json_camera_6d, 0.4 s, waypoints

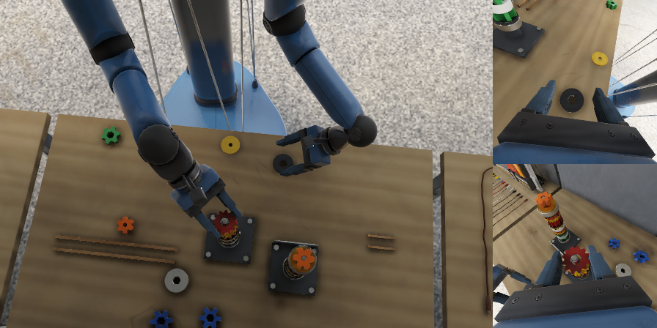R -46 120 980, 53 70 48, -71 67 -21, 50. L 100 -16 1222, -73 27 63, -9 -95 30, 72. Base. Camera 1220, -1 -30 -95
{"right": {"position": [-0.046, 0.120, 0.980], "rotation": [0.465, 0.227, -0.855, -0.709, 0.675, -0.206], "gripper": 0.050}, "left": {"position": [0.100, -0.016, 1.222], "rotation": [-0.675, -0.166, -0.719, -0.088, -0.949, 0.302], "gripper": 0.072}, "base": [0.000, 0.000, 0.000]}

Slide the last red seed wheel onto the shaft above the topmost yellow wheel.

{"right": {"position": [-0.046, 0.128, 1.007], "rotation": [0.465, 0.228, -0.856, -0.709, 0.674, -0.206], "gripper": 0.040}, "left": {"position": [0.100, -0.006, 1.254], "rotation": [-0.675, -0.166, -0.719, -0.088, -0.949, 0.302], "gripper": 0.072}, "base": [0.000, 0.000, 0.000]}
